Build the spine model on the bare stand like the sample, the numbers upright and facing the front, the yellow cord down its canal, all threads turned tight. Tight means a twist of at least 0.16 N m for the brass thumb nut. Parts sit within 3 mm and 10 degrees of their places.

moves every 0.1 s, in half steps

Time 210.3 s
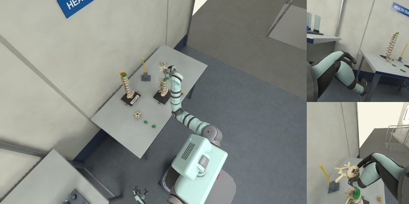C563 R514737436441567545560500580022t512515604i513562605m505538553e535774363 L465824239520539590593520471035t513493593i513428593m505463562e546800172

R502508499
R503508498
R503508498t503517496
R502508499
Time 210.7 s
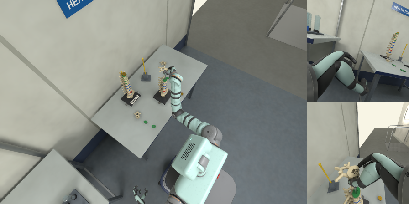C563 R514740436441567545560500580022t513515604i513562605m505538553e535776362 L465824239520539590593520471035t513493593i513428593m505463562e546800172

R502508499
R502508499
R502508499
hold
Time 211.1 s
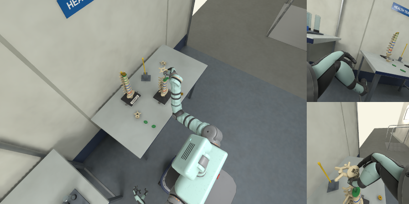C563 R514743436441567545560500580022t514515604i513562605m505538553e536778362 L465824239520539590593520471035t513493593i513428593m505463562e546800172

R501498497
hold
hold
R502518499
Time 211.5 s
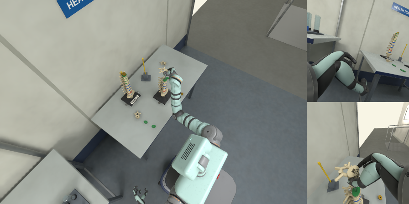C563 R514743436441567545560500580022t514515604i513562605m505538553e536778362 L465824239520539590593520471035t513493593i513428593m505463562e546800172

R502540499
R503560498e534550486
R503570498
R503564501
